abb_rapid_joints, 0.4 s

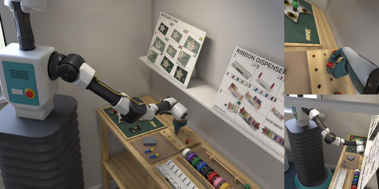R joints 5 51 58 75 -43 -38, 387 -620 41, 0 -1 -100, 100 2 0, 16, tips 16 32 123, 23 63 125, 6 63 125, -10 40 64, -22 40 57. Torso joints 447. Base. Camera -1188 -743 1160, 85 18 -49, 21 -98 1
MoveAbsJ [5.5,51.0,58.3,74.8,-43.3,-37.9], vmax, fine, tool0;
g_MoveTo 16.1;
Set_thumb [15.6,31.9,123.4];
Set_index [23.5,63.0,124.7];
Set_middle [6.1,63.0,124.9];
Set_ring [-10.2,40.4,63.8];
Set_little [-21.6,39.7,56.9];
Set_torso [447.1];
Set_base [0.0,0.0,0.0];

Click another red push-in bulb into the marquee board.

MoveAbsJ [5.4,51.0,58.4,74.8,-43.3,-37.8], vmax, fine, tool0;
g_MoveTo 1.0;
Set_thumb [15.9,38.7,121.2];
Set_index [22.5,58.2,123.9];
Set_middle [6.1,57.1,123.0];
Set_ring [-10.2,40.4,59.3];
Set_little [-20.6,40.7,54.9];
Set_base [0.1,-0.1,0.0];
